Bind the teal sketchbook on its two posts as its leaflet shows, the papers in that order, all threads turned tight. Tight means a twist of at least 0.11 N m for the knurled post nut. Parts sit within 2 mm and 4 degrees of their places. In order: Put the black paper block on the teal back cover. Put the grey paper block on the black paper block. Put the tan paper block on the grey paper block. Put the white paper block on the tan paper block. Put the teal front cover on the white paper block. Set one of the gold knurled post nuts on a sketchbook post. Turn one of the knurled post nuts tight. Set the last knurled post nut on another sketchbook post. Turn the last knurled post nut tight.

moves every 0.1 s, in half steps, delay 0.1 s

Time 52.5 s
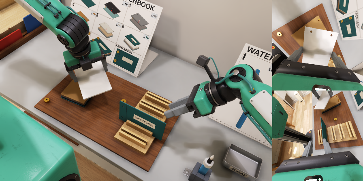C550 R533647353429570510541529586036e590593259 L470664402514598516593481531100e387564421

R519536489532508489500 L467536523493550514500e470546517
R519534492529508488500 L470536520493552514500
R513526494522506492500 L473536515493552514500e486542514
R507516496513504494500 L478536511495548512500e489552517
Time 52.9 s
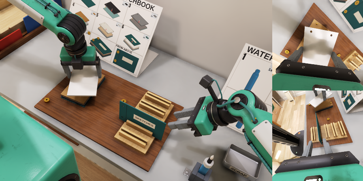C550 R537655351436571530547506588036e589599245 L464672407508599506600492494100e379574425

R504508499507502496500 L481534508496542511500e496544514
L484528506495536510500
L488518502496526508500
L493512501498516504500
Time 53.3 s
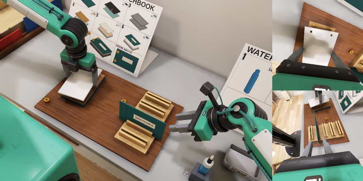C550 R539657351438571534548501587036e588601241 L460679409502600501594499466100e378583428

L496506501500508503500
L497500500500504500500
hold
hold
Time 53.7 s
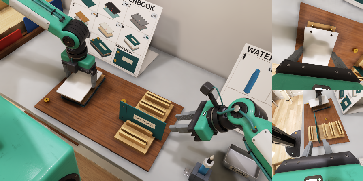C550 R539656351438571534548501587036e588600241 L459680409500600500592500460100e378584428

hold
R491506502 L501500507
R485514507 L506504516
R475526513 L507506518
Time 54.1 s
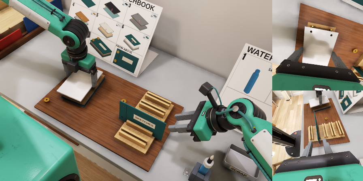C550 R538658351438571534548501588036e589601242 L460680410500600500592500460100e378584429

R467536517 L506506516
R460542518 L502508509
R461538519 L500508503
R470528514 L499508498
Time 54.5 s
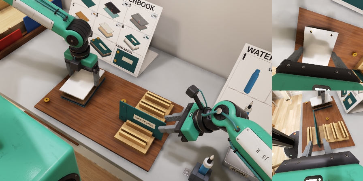C550 R531666355438571534548501588036e590602249 L461683413500600500592500460100e379586429

R482516507 L499506498
R491506502 L499506498
L497506500
hold
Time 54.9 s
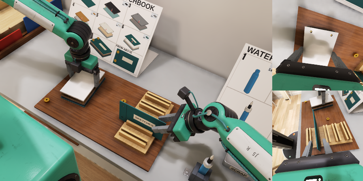C550 R527669357438571534548501588036e590602253 L461684413500600500592500460100e380587429

hold
hold
R499498498502500499464 L499500498
L499502498
L499504498
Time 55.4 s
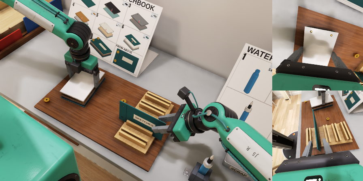C550 R528669357438571534548500588031e590602253 L461685413500600500592500460100e380587429

L500506500e513498500
L499510498e508500501
Re499496508 L497508500
L497506500
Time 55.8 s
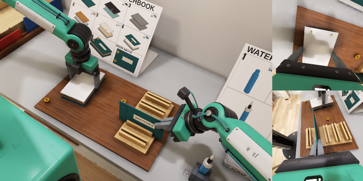C550 R528669357438571534548500587002e590602253 L461687413500600500592500460100e381587429

hold
hold
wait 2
L499500498501500502510
hold
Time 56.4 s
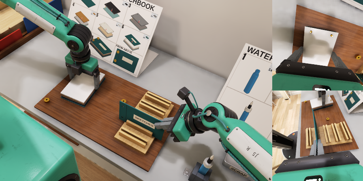C550 R528669357438571534548500588002e590602253 L461687413500600500592500460100e381588430

hold
L497498500
R497494500 L497492500
R497484500 L499480498502498499500
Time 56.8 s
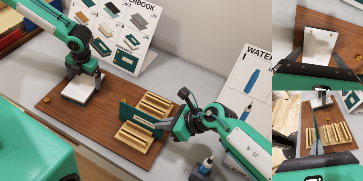C550 R528669357438571534548500588002e590602253 L461688413500600500592500460110e381588430

R499464498 L499460496502492496500
R499440498 L499436496502486496500
R496418501496500501500e496470498 L505422490503476495500e483460489
R491402505490498503500e498460513 L512426480505464490500e494458487
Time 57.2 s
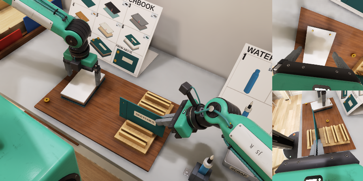C550 R528662357438571534548500587002e590600252 L461680413502600502594499465110e378584428

R488400510482496507500e497458534 L517434473505456488500e500462487
R483406517475492511500e497458555 L518438469505450488500e502462487
R481426524469492513500e495462575 L518440469507450486500e510462487
R481450527466492513500e494470583 L518438469507448486500e513458484
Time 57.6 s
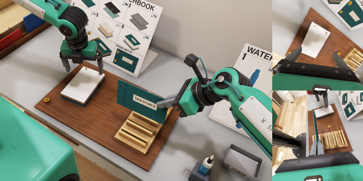C550 R526642359434572523546513588002e589591257 L465665408508599507600492495110e377575426

R481476527465492514500e493482587 L518438469507448486500
R481492527466492516500e490492587 L520438468507448486500
R481502527468492514500 L520438468507448486500
R481510527466492513500 L517438467507448486500
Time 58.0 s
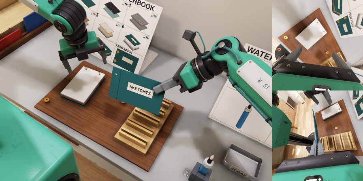C550 R522635365426568501538540584002e587586275 L469652401514598516593482532110e380565422

R482512528466492513500 L519440466506448485500
R483512530466492513500 L523444465506448485500e541448468
R483512530466492513500 L532450460507448486500e556444464
R482512528466492513500 L539458457507448486500e570446459
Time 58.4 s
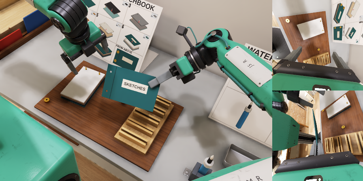C550 R518638371421558480528563573002e584588292 L474640395515595526572471563110e386555416

R483512527468492511500 L548470452505450488500
R483510530468492511500 L557480447505452488500
R485510529469492513500 L560494447505458488500
R487508524472494510500 L558502451505464490500e596482453
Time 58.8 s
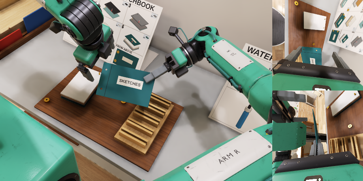C550 R515640378418543463517581556002e578594309 L484633385512592536541462583110e404544406

R489506517480496507500 L547506463504474492500e576490460
R491502511487496506500 L531504474503484495500
R494500505493498504500 L514502486500492497500
R494498502
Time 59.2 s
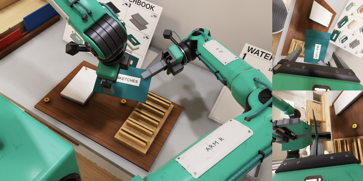C550 R513642382417531453509590542002e573599319 L495634377509591541521458588110e420541397

R497498500
hold
hold
L500508503502500499500
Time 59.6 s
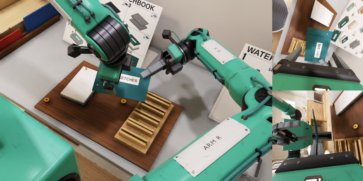C550 R513642383417530453509591541002e573600319 L496634376509591541520458589110e421541397

L502520506
L503534513503500500500
L504542517
L503540516503500500500
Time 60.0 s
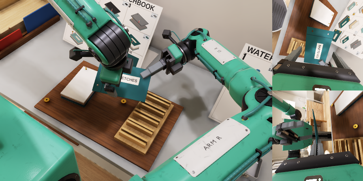C550 R513642383417530453509591542002e573600319 L496638378509590542519457588110e423543398

L503530513
L502522509e511510504
L499518508
hold
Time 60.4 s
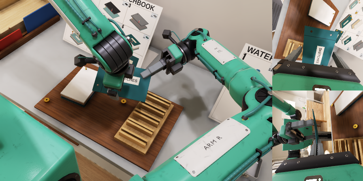C550 R513642383417530453509591541002e573600319 L498646381509590543520456588110e426546399

hold
hold
L499498498500500500460
L499500498500500500460
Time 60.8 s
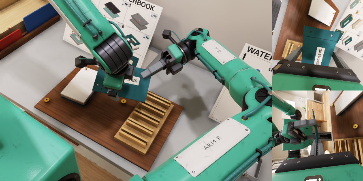C550 R513642383417530453509591542002e573600319 L498647381509590543520456588110e427547399

L497500500500500500490
L497498500500500500490
L496498498500500500490
hold
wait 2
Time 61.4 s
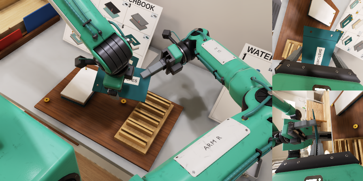C550 R513642383417530453509591542002e573600319 L498647381509590543520456588104e427547399

hold
hold
R499498498500500500534
hold
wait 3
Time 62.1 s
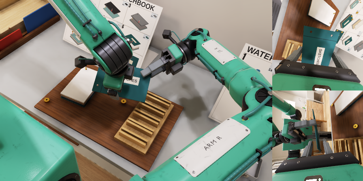C550 R513642383417530453509591542036e573600319 L497647381509590543520456588104e427547399

hold
R501496502
R511492507
R529488512502500499500e490494513 L493498501
R547484515503500497500 L481498503
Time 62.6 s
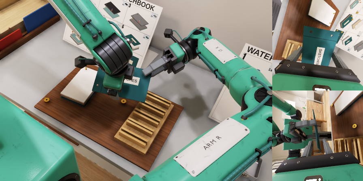C550 R515641384417530453509590542036e573600320 L497647381509590543520456588104e427547399

R550484497513504494500 L467502510500506500500
R540494461526506491500 L453508519497516503500
R531502435534508487500 L450514524495526507500
R525506427535508486500 L455520527496536511500e444518539
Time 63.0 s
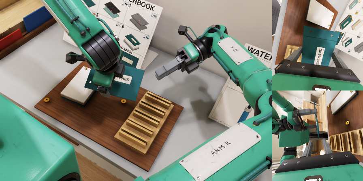C550 R525640380417540460515584553036e576596314 L490648384511591541527458586104e420547403

R523506428535508486500 L462526532495544512500e444524539
R524506430535508486500 L463530534493550514500e438532542
R526506431535510486500 L462530535493550514500e435536541
R526504431535510486500 L460530536493550514500e437536537
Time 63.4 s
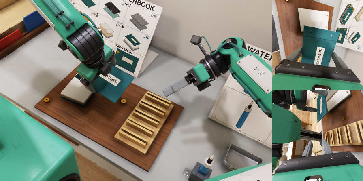C550 R531642365420557478527565571036e586592289 L482655391515593533558465573104e407552411

R524502433534508487500 L460530536493550514500e437534534
R522502439529506488500 L460530536493552514500e438536529
R517502455521504490500 L460530533493552514500
R510500471513504494500 L462530532493550514500e442556531
